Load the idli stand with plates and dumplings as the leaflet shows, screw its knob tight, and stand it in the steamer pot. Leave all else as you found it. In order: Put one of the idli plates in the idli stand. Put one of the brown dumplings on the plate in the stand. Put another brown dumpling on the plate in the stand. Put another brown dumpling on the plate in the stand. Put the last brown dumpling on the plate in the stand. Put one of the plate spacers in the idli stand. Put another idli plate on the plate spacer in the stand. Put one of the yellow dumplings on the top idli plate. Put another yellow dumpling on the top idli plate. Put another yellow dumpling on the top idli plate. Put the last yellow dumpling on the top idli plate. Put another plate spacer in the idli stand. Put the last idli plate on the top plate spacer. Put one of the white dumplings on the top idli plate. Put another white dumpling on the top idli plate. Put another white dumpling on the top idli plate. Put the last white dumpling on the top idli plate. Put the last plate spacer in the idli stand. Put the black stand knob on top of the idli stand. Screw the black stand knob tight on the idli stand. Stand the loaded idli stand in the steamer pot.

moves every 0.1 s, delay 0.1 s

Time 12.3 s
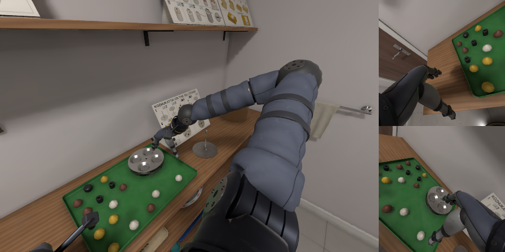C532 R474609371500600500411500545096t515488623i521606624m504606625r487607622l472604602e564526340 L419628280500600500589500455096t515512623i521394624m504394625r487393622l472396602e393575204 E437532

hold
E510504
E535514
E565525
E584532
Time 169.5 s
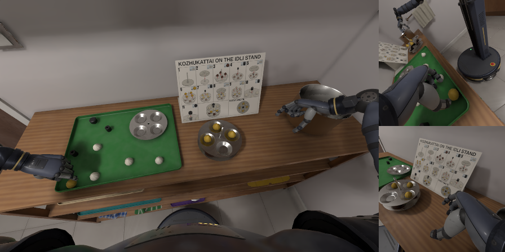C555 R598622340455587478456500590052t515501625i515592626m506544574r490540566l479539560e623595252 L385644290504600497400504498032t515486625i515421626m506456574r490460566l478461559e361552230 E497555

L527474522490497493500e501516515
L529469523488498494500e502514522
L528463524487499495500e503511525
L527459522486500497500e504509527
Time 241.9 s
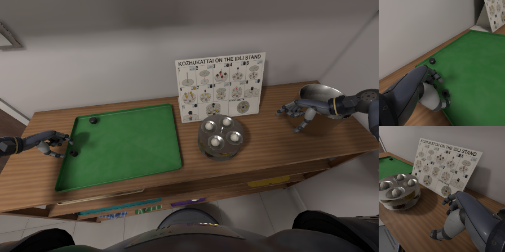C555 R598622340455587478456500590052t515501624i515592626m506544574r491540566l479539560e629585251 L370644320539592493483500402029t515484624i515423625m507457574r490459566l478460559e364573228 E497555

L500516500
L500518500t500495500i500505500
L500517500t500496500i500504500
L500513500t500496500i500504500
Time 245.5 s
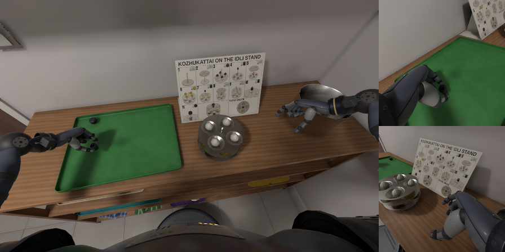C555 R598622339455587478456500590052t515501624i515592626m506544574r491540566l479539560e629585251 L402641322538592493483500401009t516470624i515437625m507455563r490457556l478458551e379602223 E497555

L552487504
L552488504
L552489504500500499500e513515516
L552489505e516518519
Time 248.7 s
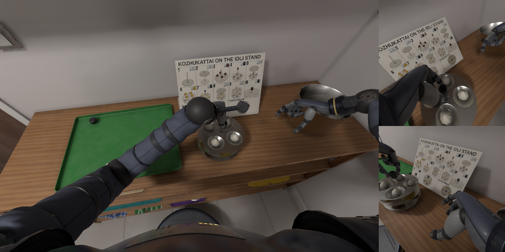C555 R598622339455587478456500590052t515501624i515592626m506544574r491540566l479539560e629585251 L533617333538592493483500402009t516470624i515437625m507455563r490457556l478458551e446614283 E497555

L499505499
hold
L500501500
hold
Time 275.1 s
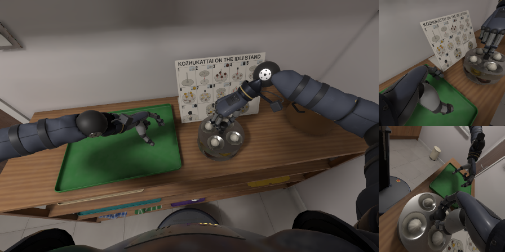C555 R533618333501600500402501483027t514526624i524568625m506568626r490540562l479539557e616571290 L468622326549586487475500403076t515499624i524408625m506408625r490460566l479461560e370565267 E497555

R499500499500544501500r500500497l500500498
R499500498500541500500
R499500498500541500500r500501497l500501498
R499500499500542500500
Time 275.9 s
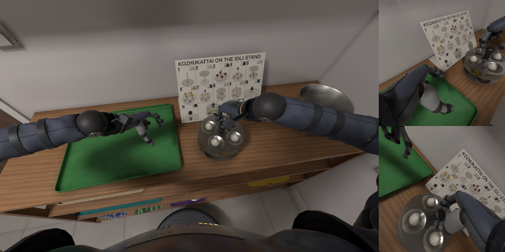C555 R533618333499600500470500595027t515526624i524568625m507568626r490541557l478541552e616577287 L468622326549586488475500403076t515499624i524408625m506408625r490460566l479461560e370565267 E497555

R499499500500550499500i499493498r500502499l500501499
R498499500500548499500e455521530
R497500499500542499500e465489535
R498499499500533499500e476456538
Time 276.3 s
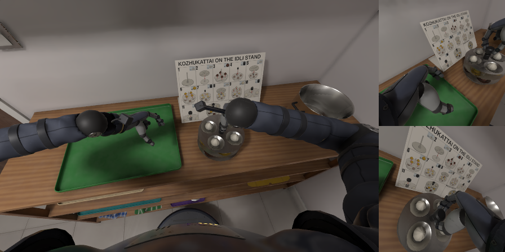C555 R533618333498600500542501591027t515526624i524568625m506568626r490543556l478542551e600582300 L468622326549586487475500403076t515499624i524408625m506408625r490460566l479461560e370565267 E497555

R499499500499528499500e480448533
R500499500499527499500e479456525
R500499500500520499500e483470516
R500499500500509499500
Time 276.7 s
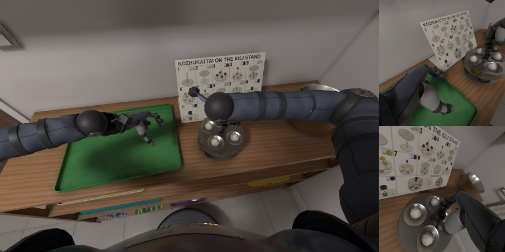C555 R533619333499600500575500566027t516526624i524568625m506568626r490543556l478542551e593564311 L468622326549586488475500403076t515499624i524408625m506408625r490460566l479461560e370565267 E497555

hold
Rt502513497
hold
hold
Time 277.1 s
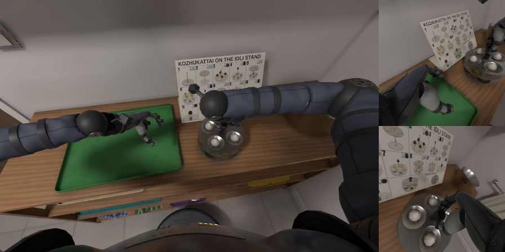C555 R533618332500600500578500562027t516526624i524568625m506567625r490543556l478542551e592563311 L468622326549586487475500403076t515499624i524408625m506408625r490460566l479461560e370565267 E497555

hold
R500498500
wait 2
R499499500500496500500t500510498i500495499m500495498e501491501
R499499500500489500500t500503500i500499500m500498500e506487499
R500499500500472500500t500499500i500501500m500501500
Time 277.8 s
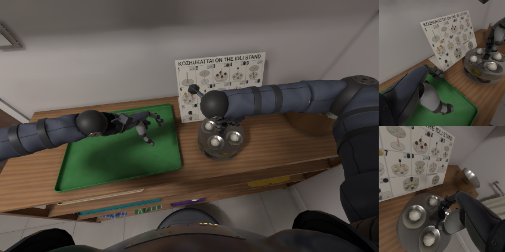C555 R533618333500600500575500566028t516525624i524568625m506568626r490543556l478542551e592561311 L468622326549586487475500403076t515499624i524408625m506408625r490460566l479461560e370565267 E497555

R500499500500455500500t500498500i500502500m500502500
R500499500500448500500t500497500i500503500m500503500e543484473
R500499499500448500500
R500500499500448501500i500501500e543488463
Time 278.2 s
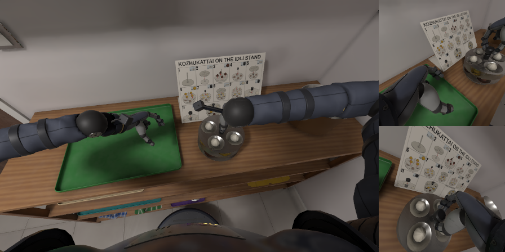C555 R533618333501600499508500600034t516522625i524572625m506571626r490543556l478542551e610554301 L468622326549586488475500403076t515499624i524408625m506408625r490460566l479461560e370565267 E497555

R500501499500448501500m500502500r500500503l500500502
R501500499500453501500r500498506l501498505
R501500500500458501500i500501500m500501499r500499503l501496504e517488479 Le500500500
R500500500500462501500t499499500r500498505l500499503
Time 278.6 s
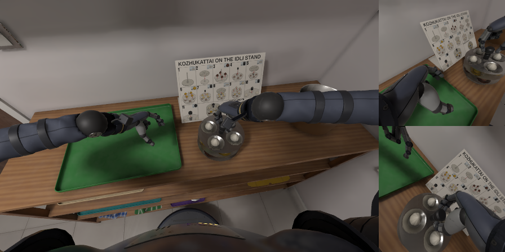C555 R533618332501600500446501584036t516522625i524572625m506573626r490542560l478541554e620551290 L468622326549586487475500403076t515499624i524408625m506408625r490460566l479461560e370565267 E497555

R500500501500466501500r500499504l500500503
R501500501500468501500r500499504
R501500501500469501500
R500500501500469500500r500500502l501500501 L500500500
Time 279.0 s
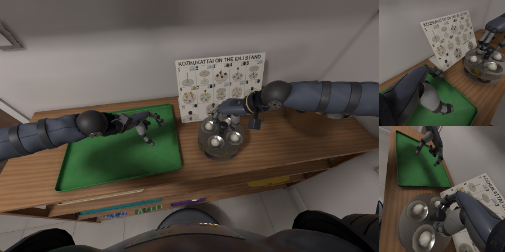C555 R533618333500600500409500541037t515521625i524573625m506573625r490541565l478540558e622546288 L468622326549586488475500403076t515499624i524408625m506408625r490460566l479461560e370565267 E497555

R500500501500469500500e495515508
R499500500500468500500r500500501e494525508
R500500499500462500500l500499501
R500500500500454500500
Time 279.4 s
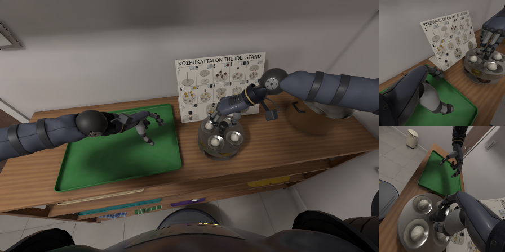C555 R533617333500600500400500491037t515521625i524573625m506573625r490541566l479540559e618552292 L468621326549586487475500403076t515499624i524408625m506408625r490460566l479461560e370565267 E497555

R499500500500449500500
R499500500500447500500
R500500500500447499500e463503530
R500500500500447499500
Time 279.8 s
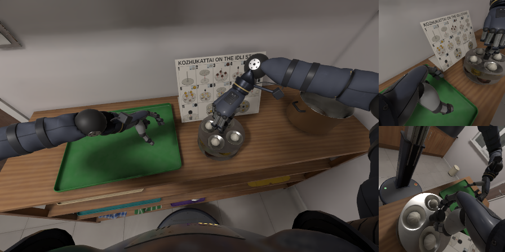C555 R533617333499600500429500430037t515521625i524573625m506573625r490540566l478539559e609556301 L468621326549586487475500403076t515499624i524408625m506408625r490460566l479461560e370565267 E497555

R500501500500461499500
R500501500500482499500
hold
hold
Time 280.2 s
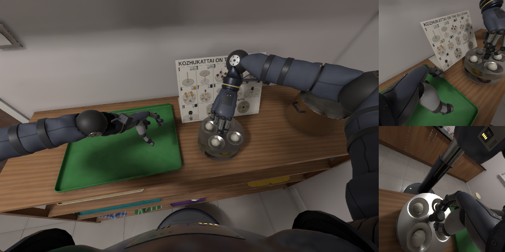C555 R533618333499600500468499405037t515521625i524573625m506573625r490540566l478539559e597557310 L468622326549586487475500403076t515499624i524408625m506408625r490460566l479461560e370565267 E497555

hold
hold
hold
R500501500
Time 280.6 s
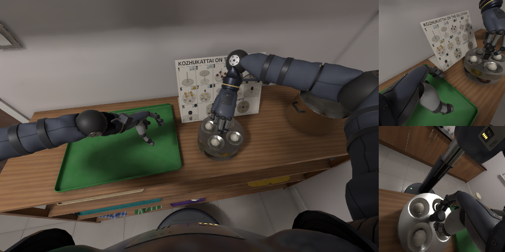C555 R533618333499600500468500405037t515521625i524573625m506573625r490540566l478539559e597557310 L468622326549586487475500403076t515499624i524408625m506408625r490460566l479461560e370565267 E497555

Re499496501
hold
hold
Rt500502500i500499500
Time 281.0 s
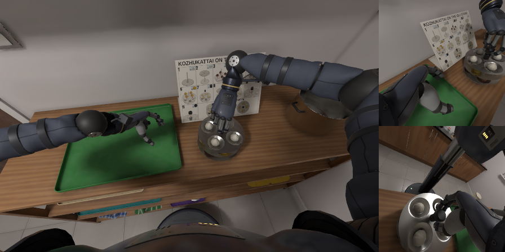C555 R533618333500600500468500405037t515521625i524573625m506573625r490540566l478539559e597556310 L468622326549586488475500403076t515499624i524408625m506408625r490460566l479461560e370565267 E497555

R500500500500502500500t500506500i500495500m500495500
R500500499500504500500i500495500
R500500499500508500500t500502500i500495500m500495500
R500500499500515500500t500500499i500495500m500495500
R500500499500531500500t501503499i500499500m500499500
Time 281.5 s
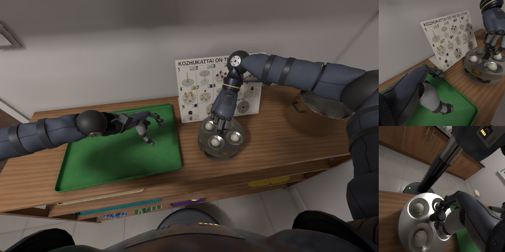C555 R533618333500600500461500408030t514523625i524568626m506568625r490540566l478539559e598556309 L468622326549586487475500403076t515499624i524408625m506408625r490460566l479461560e370565267 E497555

R501500500500545500500t502510498i499498499m500498499r500500499l501500499e532499477
R502500500500551500500t502516497i499496498m500497498r500500497l501500497
R501500499500552500500t502517496i499493498m500494497
R500500499500551501500r500500497l501500497e530493470
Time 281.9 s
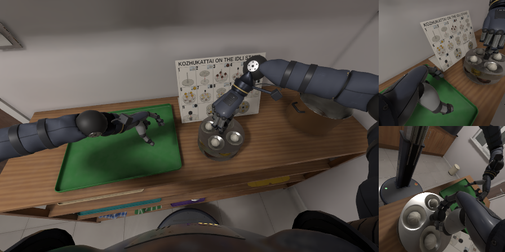C555 R533619333501600500411501455027t514525624i524568625m507568625r490540564l479539557e614556297 L468622326549586487475500403076t515499624i524408625m506408625r490460566l479461560e370565267 E497555

R500500499501549501500t504514497m499493498r500500497e524485474
R500500499501543500500r500500497l501501498
R500500499500535500500r500500497l500500498
R500500499500532501500e506489492 Le500500501
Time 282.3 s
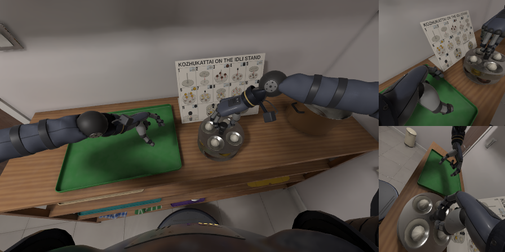C555 R533619333501600500402501522027t514526624i524568625m506568625r490540561l479540555e622552288 L468623326549586487475500403076t515499624i524408625m506408625r490460566l479461560e370566267 E497555

R500500499500532500500r500501497l500500498
R500500498500532500500
R499500498500532500500
R499500499500535500500r499501498l500501499
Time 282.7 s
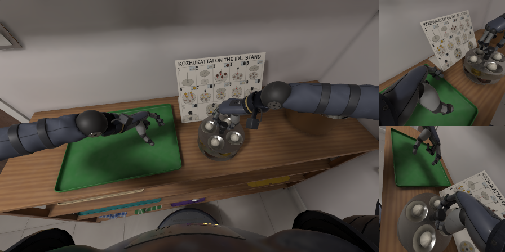C555 R533619333500600499420500560027t514526624i524568625m506568625r490541558l479540552e623549286 L468622326549586487475500403076t515499624i524408625m506408625r490460566l479461560e370565267 E497555

R499500499500540499500e489510514
R499500499501544499500
R499500499501548499500i498492498r500502499l500501499e474511530
R499499500500551500500
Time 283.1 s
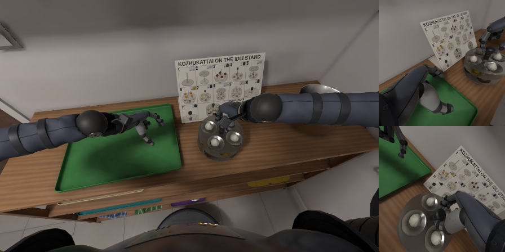C555 R533619333500600499476500597027t514526624i524568625m506568625r490542556l478541551e616555295 L468622326549586487475500403076t515499624i524408625m506408625r490460566l479461560e370565267 E497555

R499499500500552499500e458512537
R499500500500553499500e454511535
R499500500500552499500e452498532
R499499499500547498500e457484527
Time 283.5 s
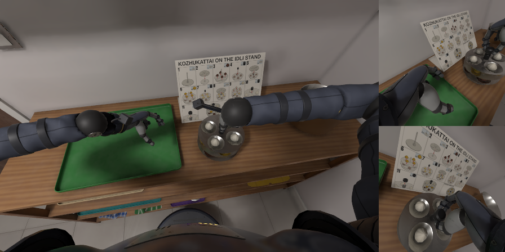C555 R533618333498600500552501585027t515526624i523568625m506568625r490543556l478541551e597557309 L468622326549586487475500403076t515499624i524408625m506408625r490460566l479461560e370565267 E497555

R500499500500528498500
R500499500
R500499499500502499500
hold
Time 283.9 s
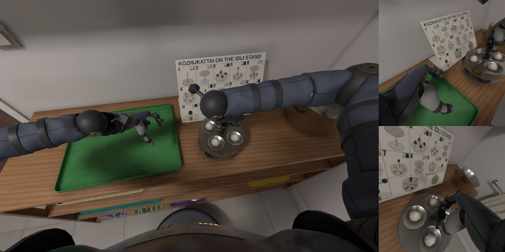C555 R533618332500600500578500563027t515526624i523568625m506568625r490543556l478541551e592555313 L468622326549586487475500403076t515499624i524408625m506408625r490460566l479461560e371565267 E497555

R500499500
hold
hold
Rt501513497
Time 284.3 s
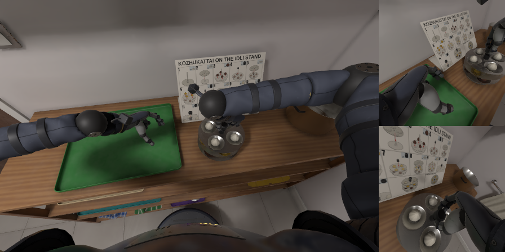C555 R533618333500600500578500562027t515526624i523568625m506568625r490543556l478541551e591555313 L468622326549586487475500403076t515499624i524408625m506408625r490460566l479461560e370565267 E497555

R500498500
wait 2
R500498499500495500500t500510498i500494499m500495498e501488500
R500498499500488500500t500503500i500498500m500499500e505479499
R500499500500472500500t500499500i500501500m500501500
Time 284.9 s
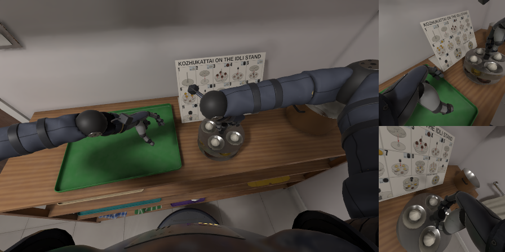C555 R533618332500600500575500566028t515525625i524568626m506568625r490543556l478541551e591553313 L468622326549586487475500403076t515499624i524408625m506408625r490460566l479461560e370565267 E497555

R500499500500456501500t500498500i499502500m500502500
R501499499500449501500t500497500i500503500m500503500
R501500499500447500500t500497500i500503500m500503500
R501500499500447500500r500499501l500499501e541491464
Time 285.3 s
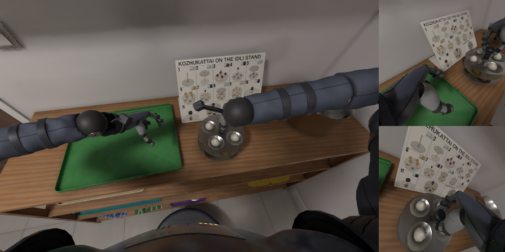C555 R533618333500600500508500600034t515522625i523572626m505571625r490543556l478541551e608547302 L468622326549586487475500403076t515499624i524408625m506408625r490460566l479461560e370565267 E497555

R500500499500448501500r500499502l501497503
R500500499500453501500m501501500r500498506l501498505
R501500500500458501500r500499504e515489480
R501500500500463501500r500497504
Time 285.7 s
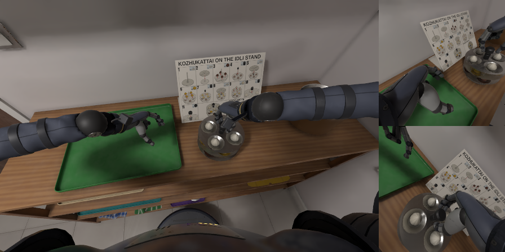C555 R533618332501600500446501584037t515521625i523572626m506573626r490541560l479539555e618544292 L468622326549586487475500403076t515499624i524408625m506408625r490460566l479461560e370565267 E497555

R500500501500469501500r500498503l500501503
R500500501500473501500r500499503
R500499501500475500500l500500503
R500500501500474500500r500500502e500507502
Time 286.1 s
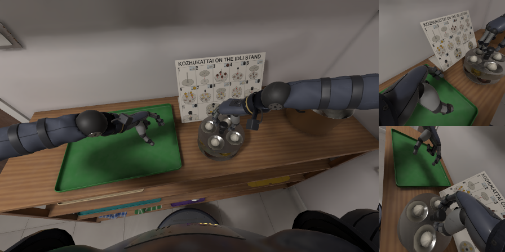C555 R533618332500600500414500551037t515521625i523573626m506573626r490539564l478540558e620538289 L468622326549586487475500403076t515499624i524408625m506408625r490460566l479461560e370565267 E497555

R500500501500472500500r500501502e502524502
R501500500500471500500e501529503
R501500500500469500500e498529506
R500501500500462500500e489527513
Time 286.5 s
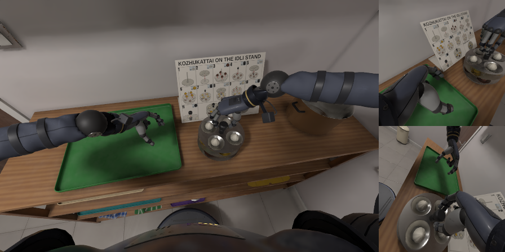C555 R533618333501600500400501505037t515521625i523573626m506573626r490540566l478539559e619548291 L468622326549586488475500403076t515499624i524408625m506408625r490460566l479461560e370565267 E497555

R499500499500454500500
R499500500500449500500
R499500501500447500500e465505531
R500500500500447500500
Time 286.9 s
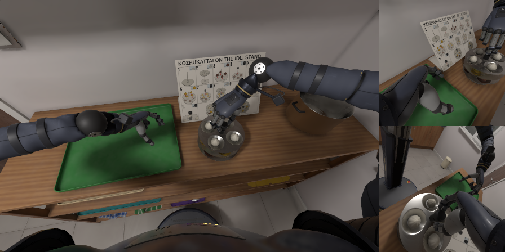C555 R533619333499600500424500435037t515521625i523573626m506573626r490540566l478539559e608554302 L468623326549586487475500403076t515499624i524408625m506408625r490460566l479461560e370565267 E497555

R500500500500448499500
R500501500500463499500e470499520
R500500500500484499500
hold
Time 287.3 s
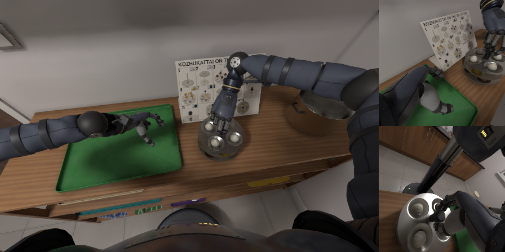C555 R533618332499600499467499405037t515521625i523573626m506573626r490540566l478539559e597555310 L468623326549586487475500403076t515499624i524408625m506408625r490460566l479461560e371565267 E497555

hold
hold
hold
R499501501
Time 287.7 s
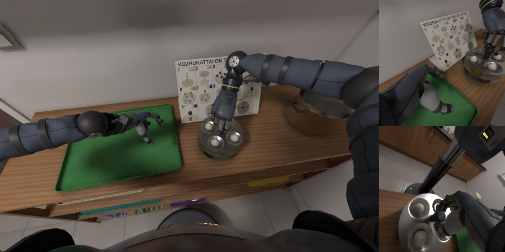C555 R533619332499600500467499405037t515521625i523573626m506573626r490540566l478539559e596554310 L468623326549586488475500403076t515499624i524408625m506408625r490460566l479461560e370565267 E497555

hold
R500501500
hold
hold
hold
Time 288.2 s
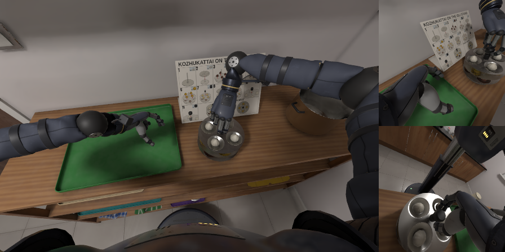C555 R533619333500600500467500405037t515521625i523573626m506573626r490540566l478539559e596555310 L468623326549586487475500403076t515499624i524408625m506408625r490460566l479461560e370565267 E497555

R500500500500501500500t500506500i500494500m500495500
R501501500500504499500
R501501499500509500500t500506500i500494500m500494500
R500500499500515500500t500500499i500499500m500494500
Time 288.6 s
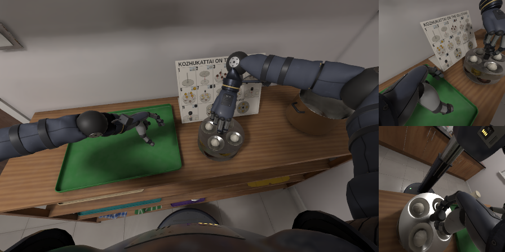C555 R533619333500600500463500407030t515524625i523568626m506569626r490540566l478539559e597555310 L468623326549586487475500403076t515499624i524408625m506408625r490460566l479461560e370565267 E497555

R500500499500530500500t501505499i500497499m500499499
R501500500501545500500t502511497i500495498m500497498r500500498l501500499e533497477
R501500500501551500500t503517496i499493498m499495497r500500497l501500497
R501499499500552501500t503517496i499492498m499493498r500500497
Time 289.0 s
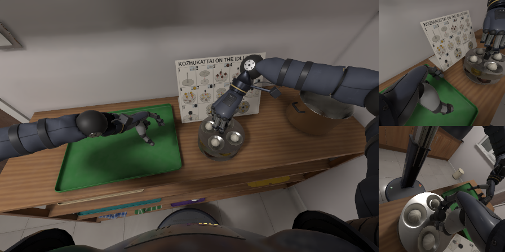C555 R533619333501600500416501446027t514525624i524567625m506568625r490540564l479539558e610553300 L468622326549586487475500403076t515499624i524408625m506408625r490460566l479461560e370565267 E497555

R501499499500551501500r500500497l501500497e531490470
R500499499500549501500m500493498r500500497
R500499499501542500500t504515497i499491498r500500497l500500498e516483481
R500499499501534500500
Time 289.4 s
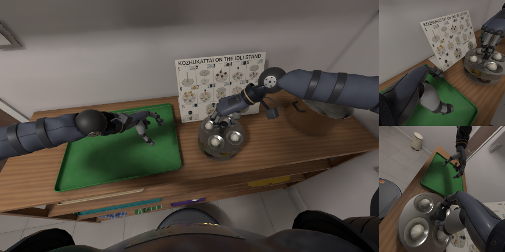C555 R533618333501600500400501508027t513526624i524567625m506568625r490540561l479539555e619550292 L468622326549586487475500403076t515499624i524408625m506408625r490460566l479461560e370565267 E497555

R500499499500530501500r500500497l500500498
R500499499500530501500e503490495
R500500499500530500500t504515496r500501498l500501498
R500500498500530499500
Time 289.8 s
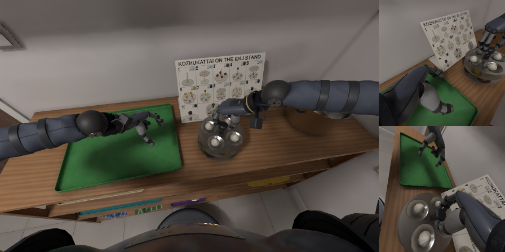C555 R533619333500600500415500553027t514526624i524567626m506568625r490540558l479539553e622546288 L468622326549586487475500403076t515499624i524408625m506408625r490460566l479461560e370565267 E497555

R500499498500532499500
R499500499501537500500m500492497r499501499l500501499
R499499499501542500500e486511518
R499499499500547500500
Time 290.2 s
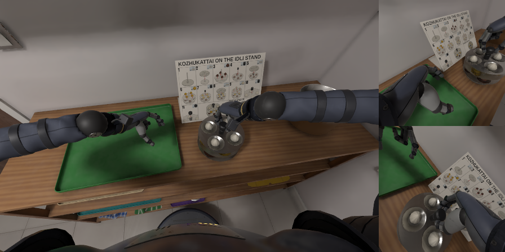C555 R533619333500600499453500588027t514526624i524568626m506568625r490541557l478541552e621549289 L468622326549586487475500403076t515499624i524408625m506408625r490460566l479461560e370565267 E497555

R499499500500550499500t504514496i498490497r500501499l500501499
R499499500501552499500e460511537
R499499500501553499500
R499499500500552499500e455510531
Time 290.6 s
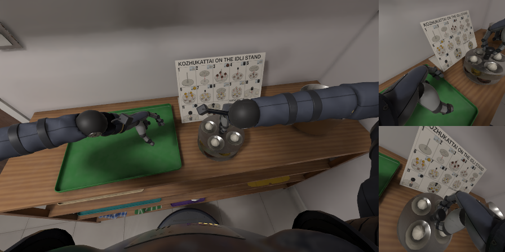C555 R533619333499600500527500596027t515525624i524567625m506567625r490542556l478542551e608554302 L468622326549586487475500403076t515499624i524408625m506408625r490460566l479461560e370565267 E497555

R499499499499551499500e454493528
R499498499500536498500e466484520
R499498500500515498500
R500498500500504499500
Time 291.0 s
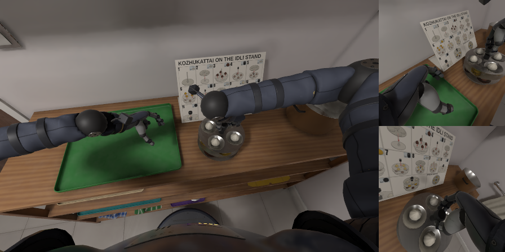C555 R533618332500600500577500563027t515526624i524567625m506567625r490542556l478542551e592552313 L468621326549586487475500403076t515499624i524408625m506408625r490460566l479461560e370564267 E497555

hold
Rt503514497i498491498m500494498r500501500
R500499500500496500500t501506499i499496499m500498499e502493499
R500499500500492500500t499500500i500501500m500501500r500499500e502485499 Le501497501
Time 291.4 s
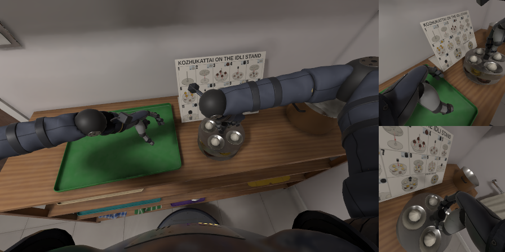C555 R533619332500600500577500564027t516525624i524568626m506567625r490543556l478542551e591552313 L468622326549586487475500403076t515499624i524408625m506408625r490460566l479461560e370565267 E497555

R500499500500478500500t499498500i500502500m500502500r500499500e512483494
R499499500500460500500t499498500i500503500m500503500
R500499500500450500500t500497500i500503500m500503500
R501499499500447500500
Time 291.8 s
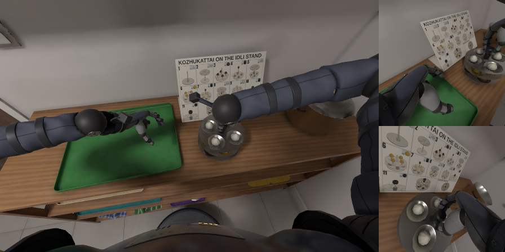C555 R533617333500600500534500594034t515522624i524571626m506571625r490542556l478542550e601545307 L468621326549586487475500403076t515499624i524408625m506408625r490460566l479461560e370564267 E497555

R501500498500447500500t500499500r500499502l500499501e545492465
R501500499500447501500m500501500r500499506l501498505
R500500500500451501500l500499504e531490468
R500500500500456501500l500500504
